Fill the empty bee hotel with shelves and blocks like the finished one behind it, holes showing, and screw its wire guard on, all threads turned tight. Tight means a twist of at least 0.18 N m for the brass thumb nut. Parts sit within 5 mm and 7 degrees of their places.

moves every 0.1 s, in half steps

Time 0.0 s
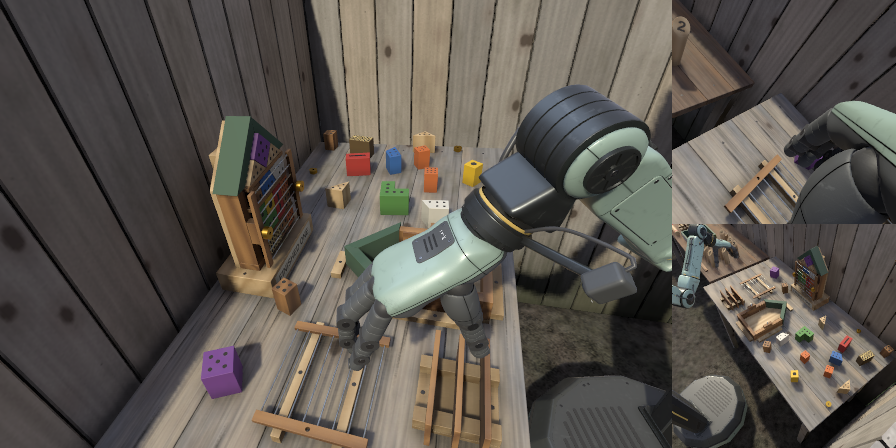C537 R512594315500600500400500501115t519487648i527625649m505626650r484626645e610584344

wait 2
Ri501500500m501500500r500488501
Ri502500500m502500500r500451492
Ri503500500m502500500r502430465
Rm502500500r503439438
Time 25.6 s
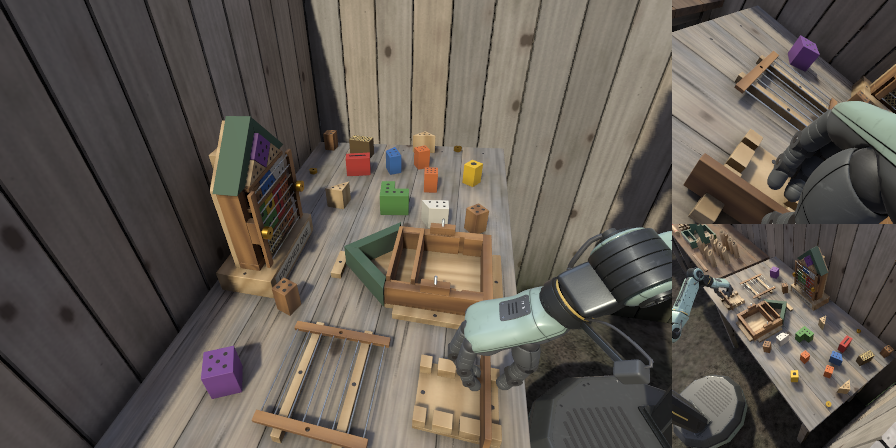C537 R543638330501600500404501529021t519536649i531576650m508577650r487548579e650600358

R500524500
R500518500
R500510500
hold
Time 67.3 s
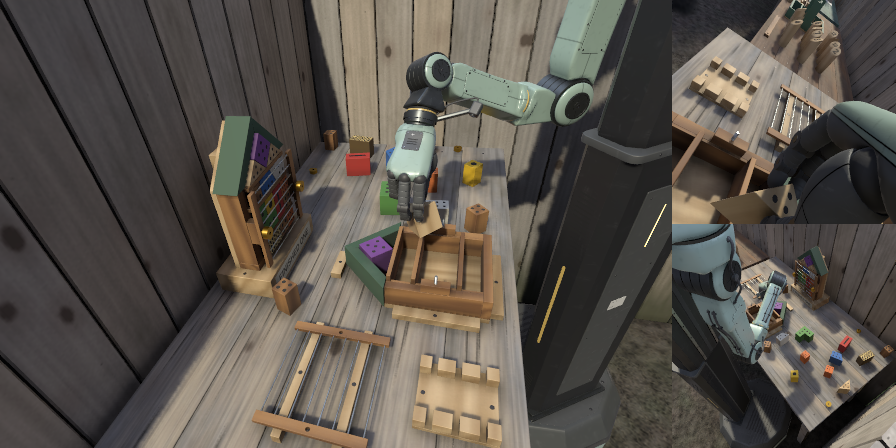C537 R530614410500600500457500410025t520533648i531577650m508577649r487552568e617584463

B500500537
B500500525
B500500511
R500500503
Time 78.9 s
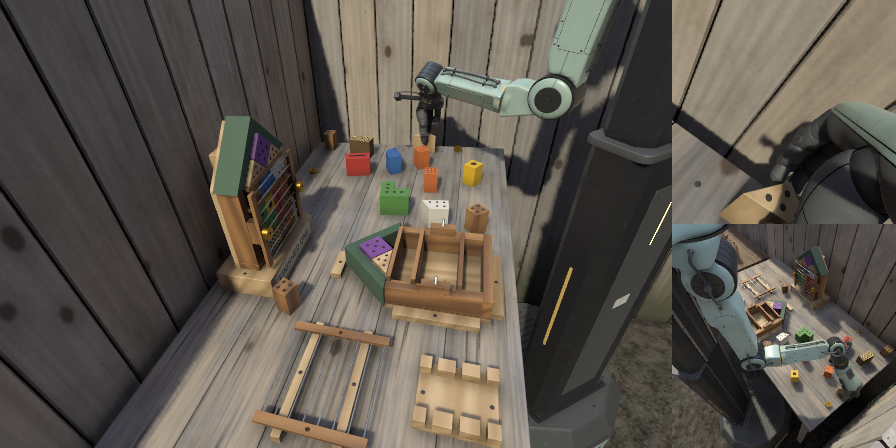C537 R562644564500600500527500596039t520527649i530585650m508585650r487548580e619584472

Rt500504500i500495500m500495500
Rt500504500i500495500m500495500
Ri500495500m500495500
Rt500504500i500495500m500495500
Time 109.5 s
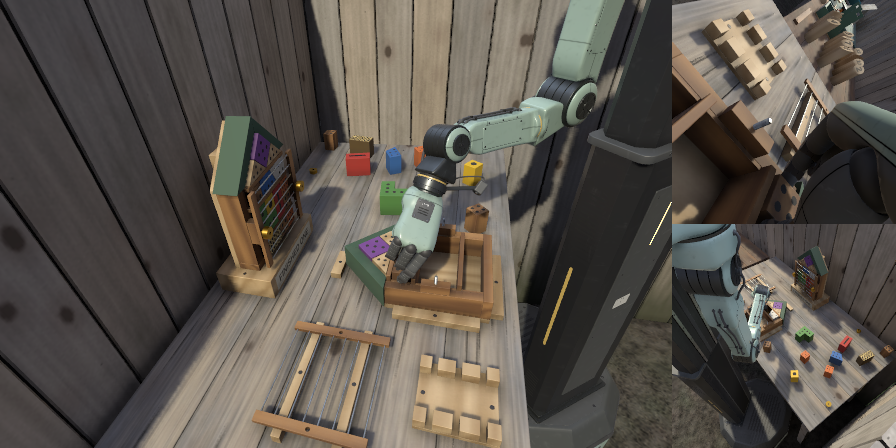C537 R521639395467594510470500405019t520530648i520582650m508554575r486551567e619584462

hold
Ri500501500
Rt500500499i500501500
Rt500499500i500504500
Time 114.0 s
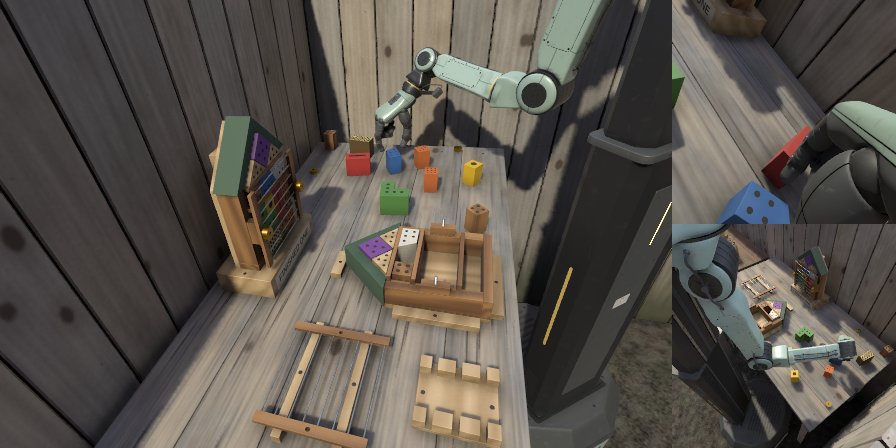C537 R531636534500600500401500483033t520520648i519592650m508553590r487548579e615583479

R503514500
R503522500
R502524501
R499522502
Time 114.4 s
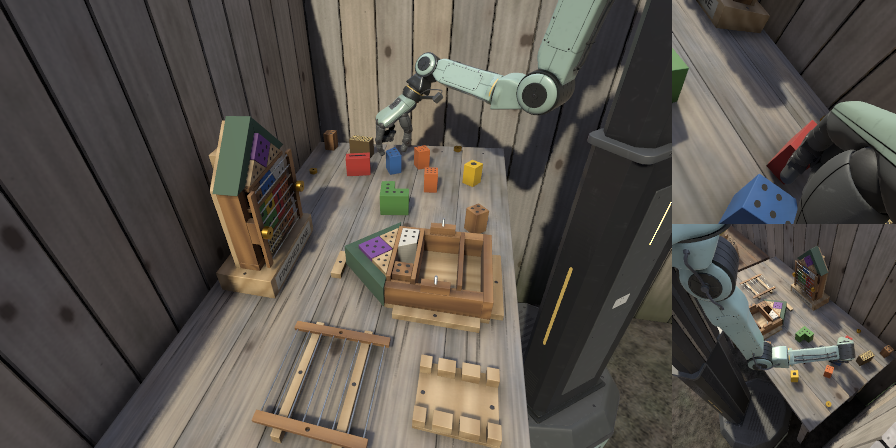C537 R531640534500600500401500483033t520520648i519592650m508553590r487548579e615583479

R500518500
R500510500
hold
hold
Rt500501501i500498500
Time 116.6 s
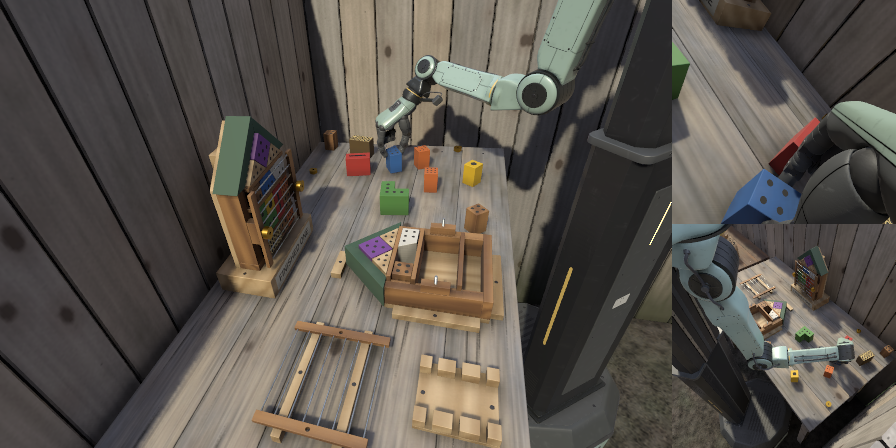C537 R531641534500600500401500483018t520529648i521581650m508552579r487550570e615583479

R491450476500502500500t503526493m500501497r500501497
R481440451500506500500
R473442422500508500500
R468450399500510500500m500501499r500501499
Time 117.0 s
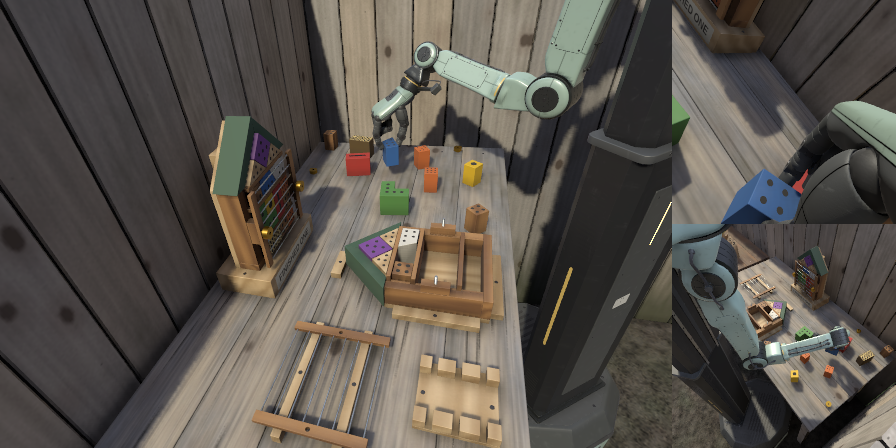C537 R528630524500600501401500487019t520529648i521581650m508553577r487550568e618584473

R466464388500512500500
R468474386499512502500
R474482391499512502500
R478486392499510502500
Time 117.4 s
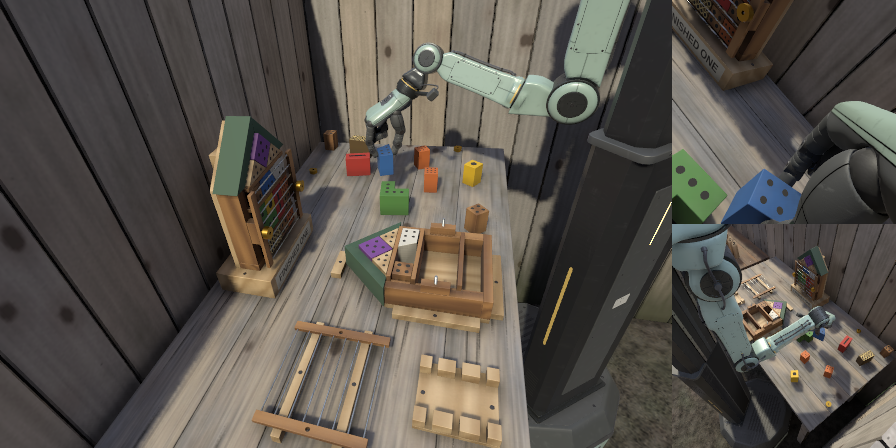C537 R521623499501600501400501496019t520529648i521581650m508554576r487551567e625585466

R482490394499510502500
R484492398499510502500
R487494400497510500500
R491496401497510500500
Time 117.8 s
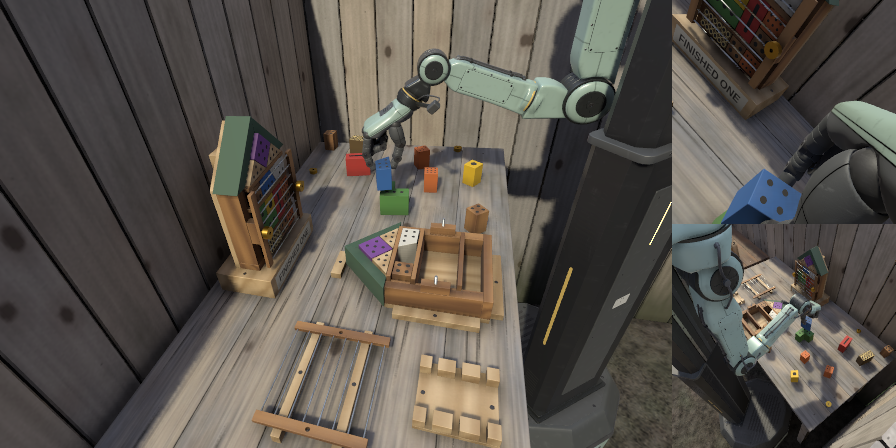C537 R518621476500600501400500504019t520529648i521581650m508554576r487551567e630584465

R494498401499510502500
R495496399499510502500
R498496399497510500500
R500498400497510500500
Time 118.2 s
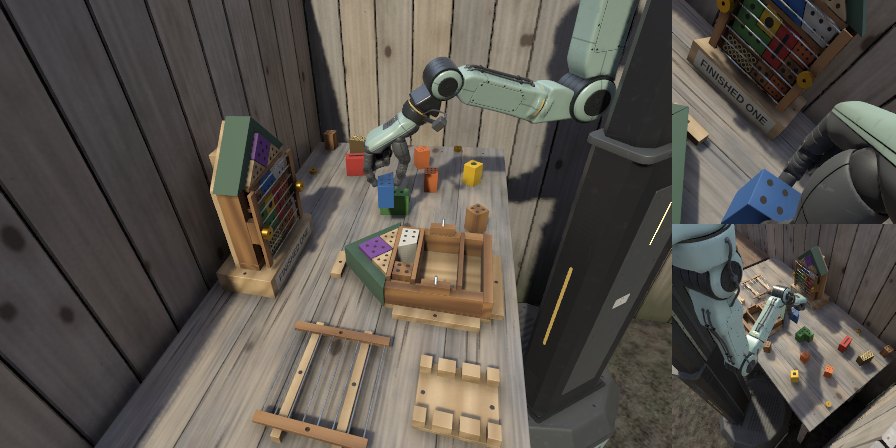C537 R517621454500600501401500512019t520529648i521581650m508554576r487551567e631584466

R504500398498510499500
R508500396498510499500
R512500394498510499500
R513500392500512500500
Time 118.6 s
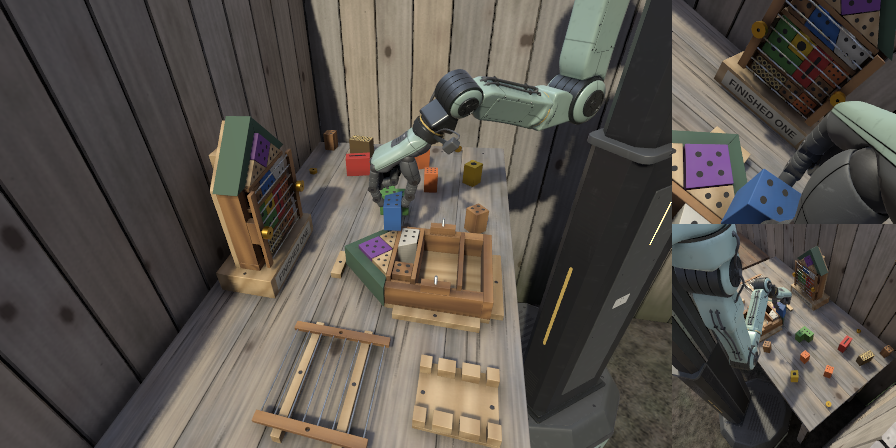C537 R520621428500600501402500521019t520529648i521581650m508554576r487551567e625585465

R514502394498512499500
R516504402497510500500
R516506422498506499500
R511510451498504499500
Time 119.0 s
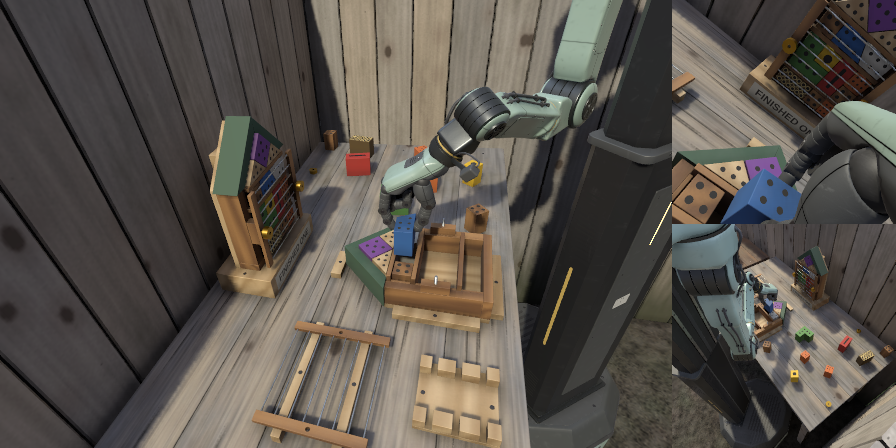C537 R523622409500600501404499528019t520529648i521581650m508554576r487551567e618584459

R506512475
hold
R500500500
hold
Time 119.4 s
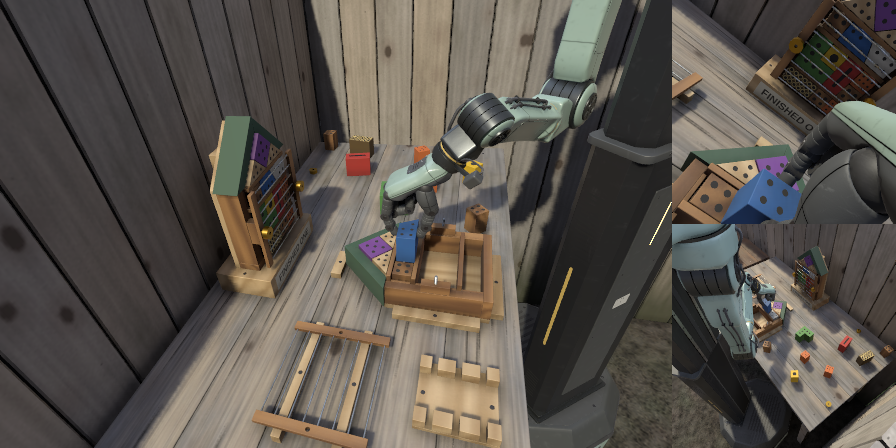C537 R524623407500600501404500529019t520529648i521581650m508554576r487551567e617584458

hold
R499500502500502500500t504526493
R499502504500504500500
R499502504
R499502504
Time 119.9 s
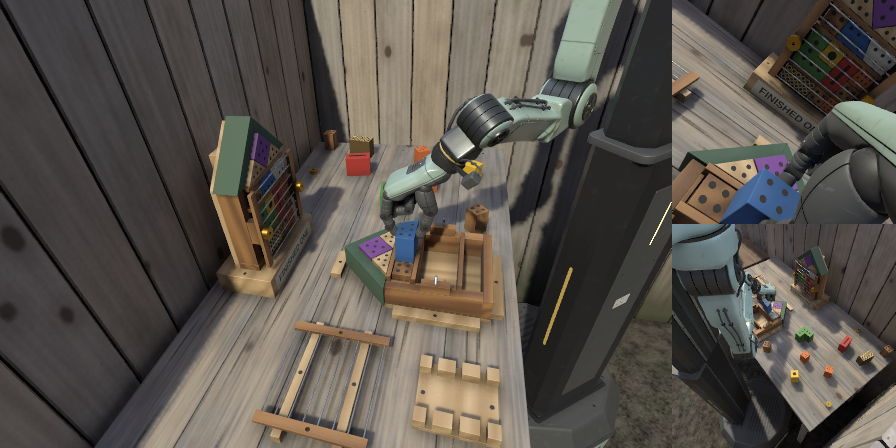C537 R523624407500600501405500530019t521529649i521581650m508554576r487551567e617584458

R499502502
R500502500
R501504498
R501508498
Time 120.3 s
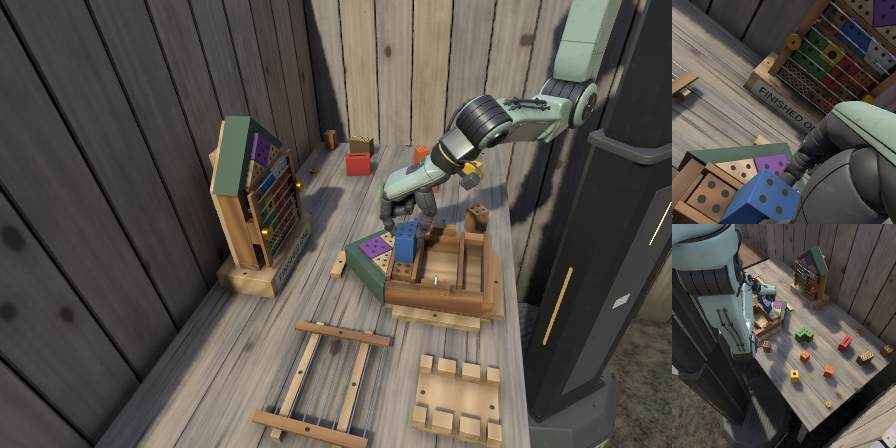C537 R523625408500600501405500530019t521529649i521581650m508554576r487551567e617584458

R500508500
hold
hold
hold
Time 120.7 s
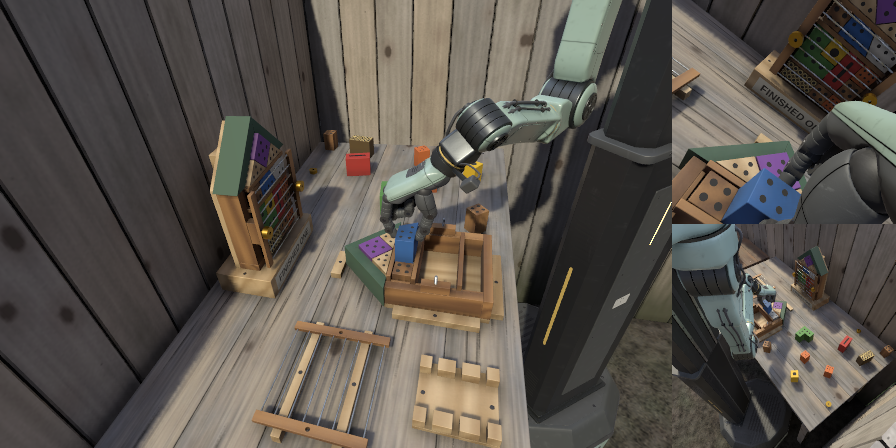C537 R523626408500600501405500530019t521529649i521581650m508554576r487551567e617584458

R500510500
R500522500
R500534500
R500536500
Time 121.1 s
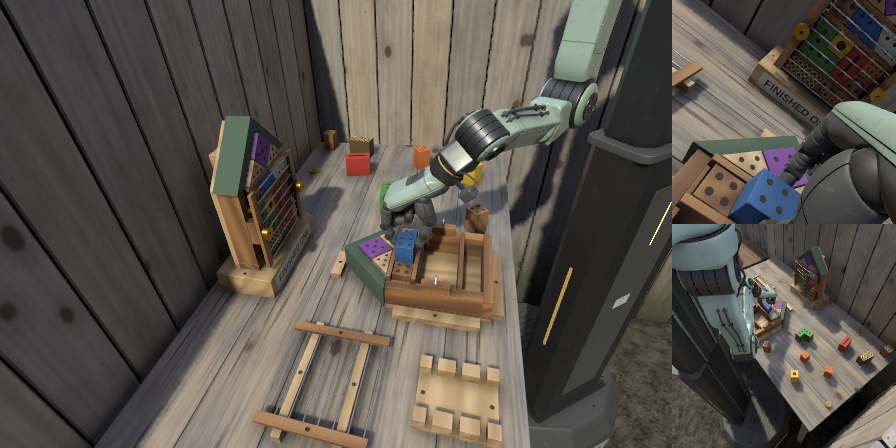C537 R523631408500600501405500530019t521529649i521581650m508554576r487551567e618584458

R502530501
R502522501500498500500t501519495i502481495
Rt501507499i501493499
R500502500t500499500i500501500
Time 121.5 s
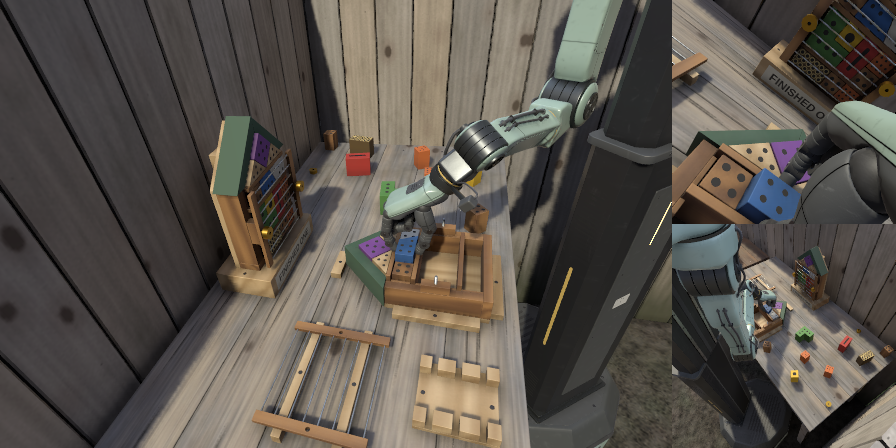C537 R523635408500600501404500529020t521529649i520582650m508554576r487551567e618584459

hold
Ri500501500
Rt500500499i500501500
Rt500498500i500503500
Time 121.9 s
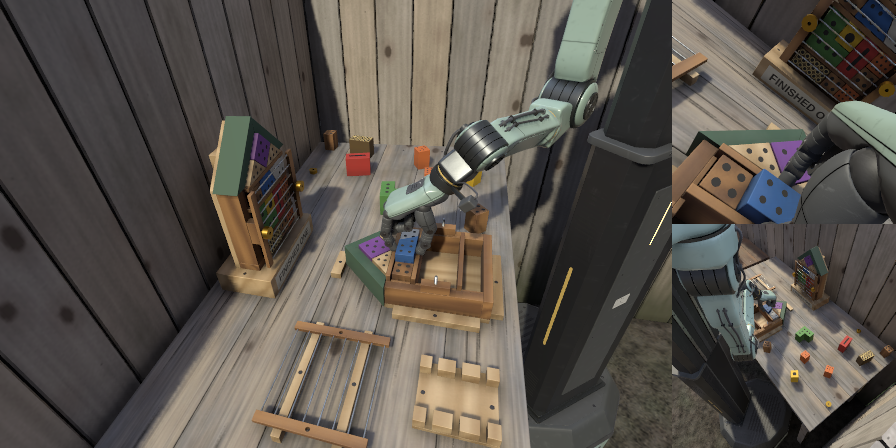C537 R523635408500600501404500529023t521527648i520583650m508554576r487551567e618584459

Rt500495500i500507500m500499504r500499503
Rt499495500i499507499m500499507r500497507
Rt499498500i499506500m500500507r500497508
Rm500500507r500498507
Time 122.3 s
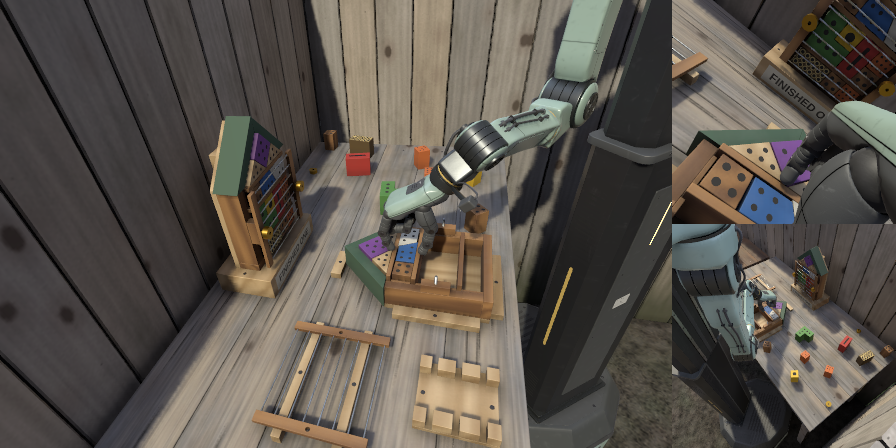C537 R523635408500600501404500529030t520522649i519590650m508553583r487548575e618584459

Ri500499500m500500506r500500505
Rm500499505r500500504
Ri500498500m500499503
Rm500500502
R500498500
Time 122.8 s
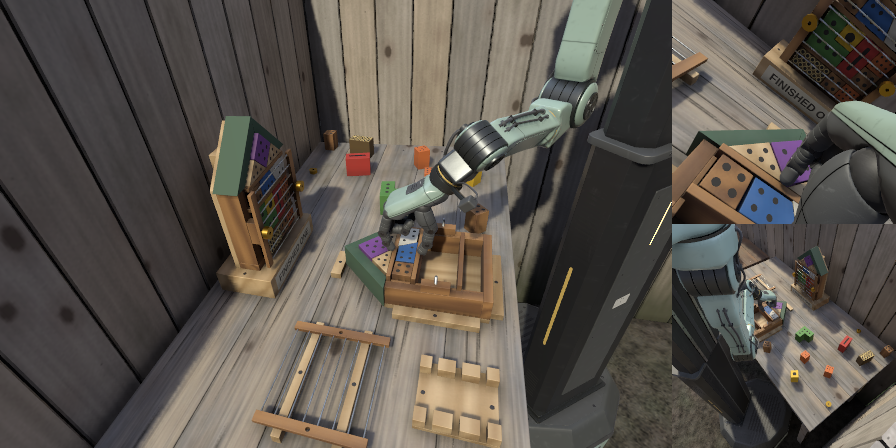C537 R523635408500600501404500529028t520523649i520589650m508552589r487548579e618584459

R500484500
R499468504t500498500i500502500
R494466521500498500500i500503500
R489476542500496500500
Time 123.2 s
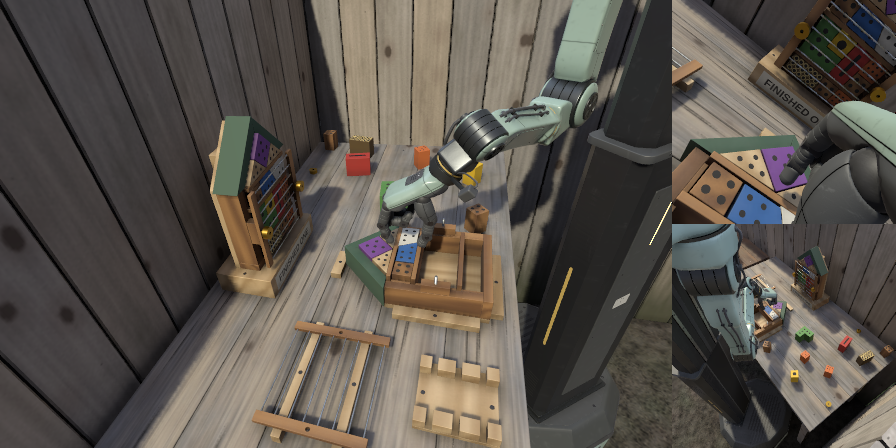C537 R523630409500600501404500529030t520522649i520590650m508553589r487548579e619584459

R483484572500492500500
R480490597500490500500
R482494608500490500500
R484496608500488500500
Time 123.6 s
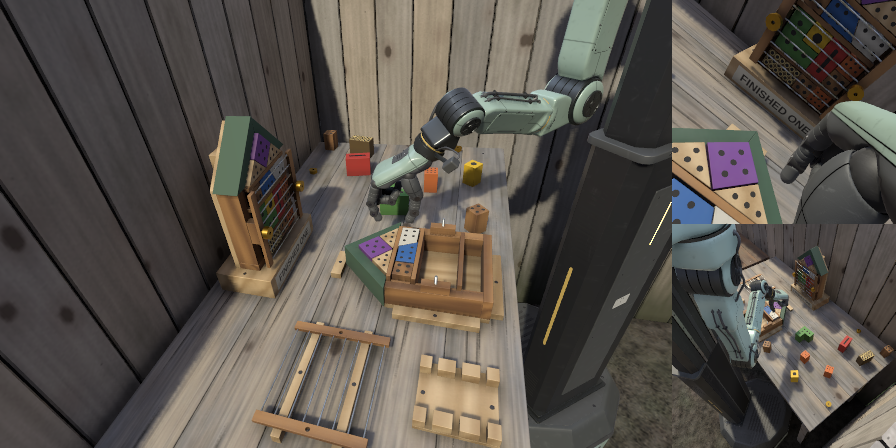C537 R519627429500600500402500522032t520521649i520592650m508553589r487548579e624585465

R490498607502488501500
R496498606500488503500
R501500603500488503500
R505500601502490501500
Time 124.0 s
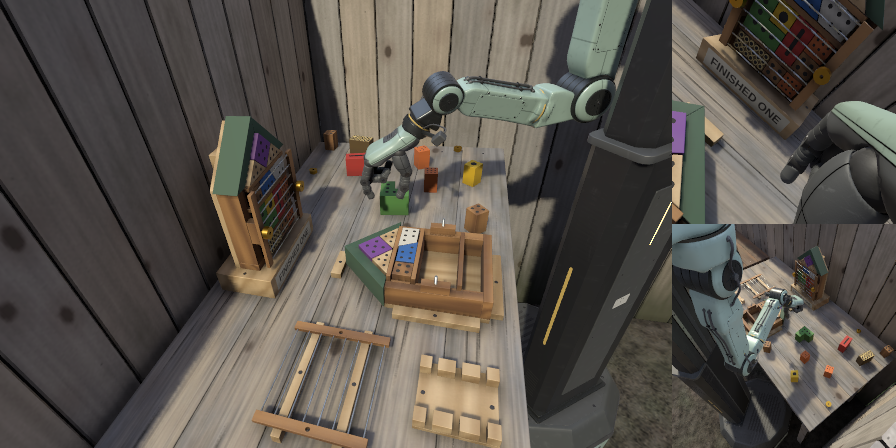C537 R517627452500600500401500512032t520521649i520592650m508553589r487548579e631584466

R507500598503490500500
R514500595501490498500
R518502593500490500500
R522502594502488501500
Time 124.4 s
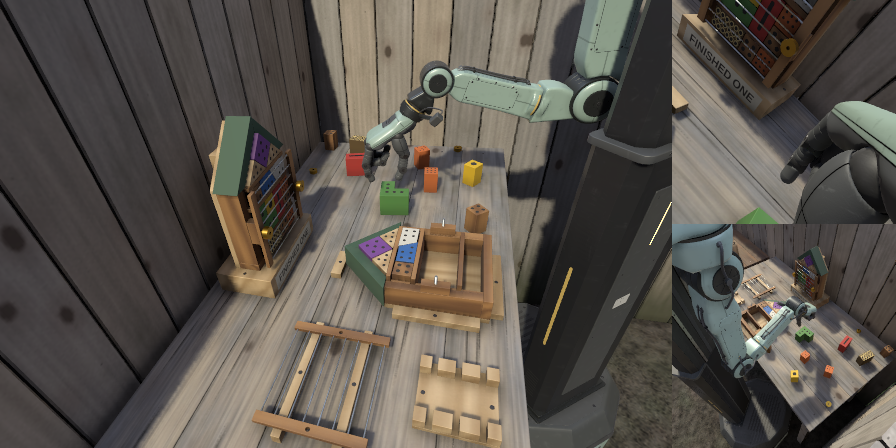C537 R519627473500600499400500504032t520521649i520592650m508553589r487548579e634584464

R528502596503488500500
R533502597503488500500
R535504594501488498500
R540504590501490498500
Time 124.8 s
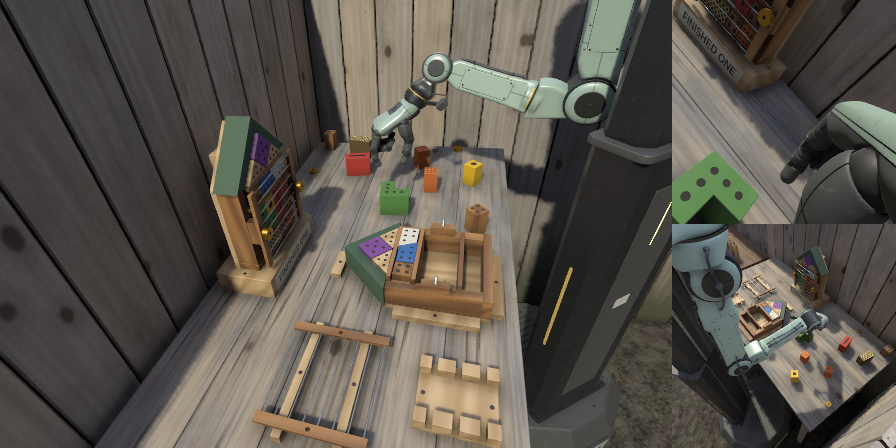C537 R526628495500600499400500495032t520521649i520592650m508553589r487548579e632584463

R546504589501490498500
R555506591501488498500
R559508591501488498500
R565512591501488498500
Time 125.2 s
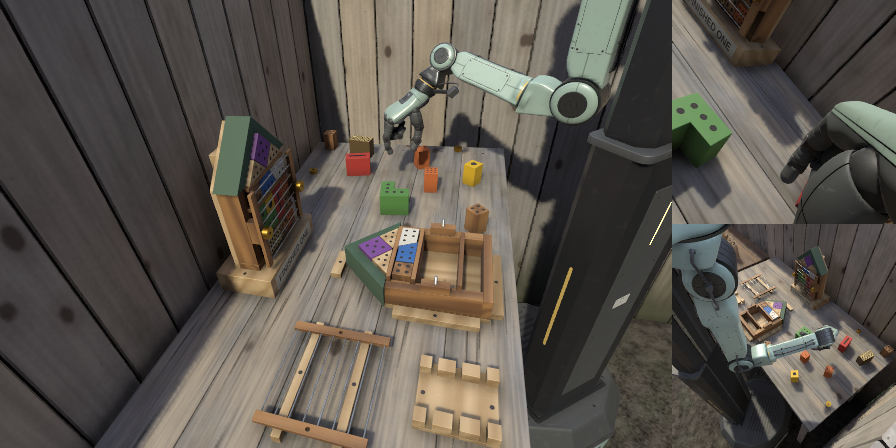C537 R537629515499600499401499486032t520521649i520592650m508553589r487548579e627585464

R569514591501488498500
R569518584501488498500
R565522571502490497500
R547528547501492496500
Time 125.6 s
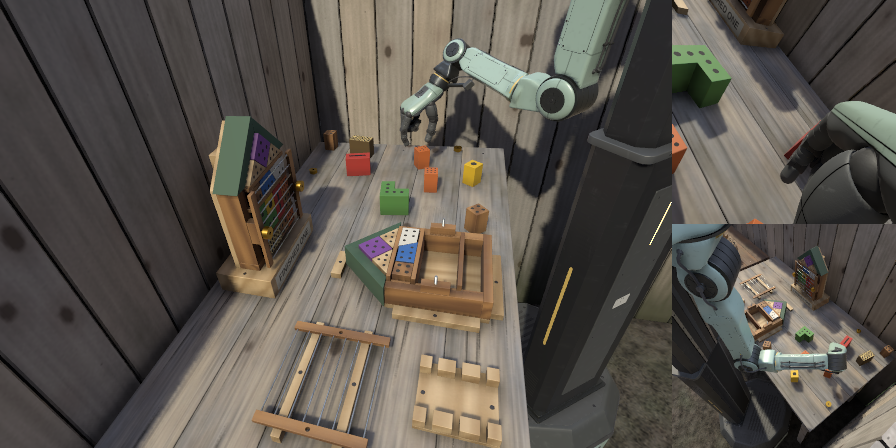C537 R552633533499600500403498478032t520521649i520592650m508553589r487548579e623584470

R524528525
R508520509
R502508501
hold
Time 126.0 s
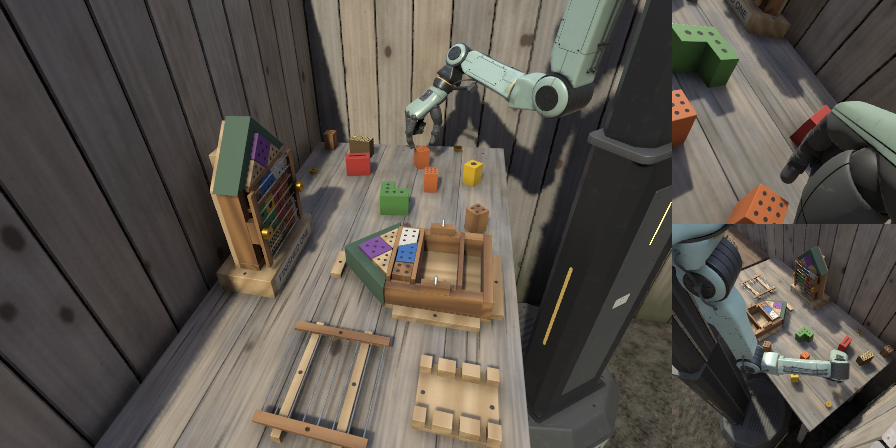C537 R555637537500600499403500476032t520521649i520592650m508553589r487548579e622584473

hold
R500506500
R500512500
R500518497
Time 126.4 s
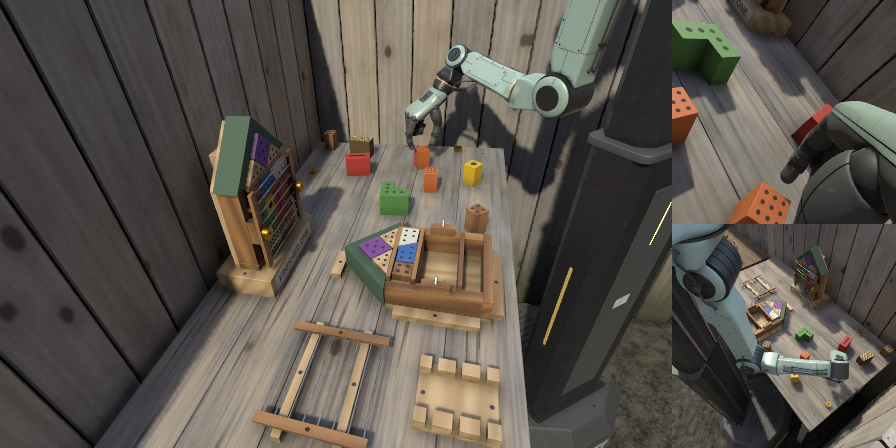C537 R555638537500600500403500476032t520521649i520592650m508553589r487548579e622584473

R500522497
R500522500
R500518500
R500510500
